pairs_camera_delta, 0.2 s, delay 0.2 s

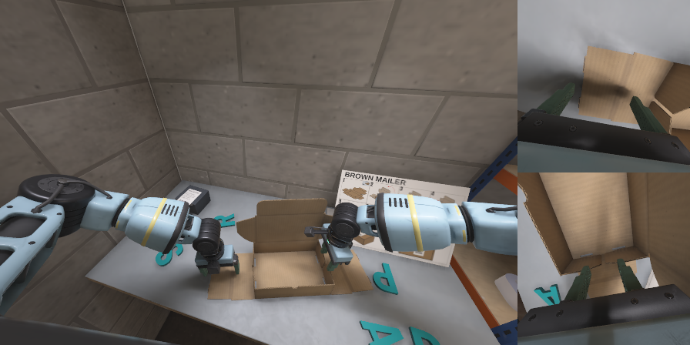R 233 294 586, -1 80 60, -5 -60 80, 48. L -130 342 598, 6 81 58, 100 -7 0, 100. Base. Camera 660, 0 -81 -58

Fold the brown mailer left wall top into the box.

R: position x=+1 y=+12 z=+4 rotation rx=-0.7 ry=+0.1 rz=-0.1 grip=+2 | L: position x=+4 y=+7 z=+6 rotation rx=+0.0 ry=-0.2 rz=-0.1
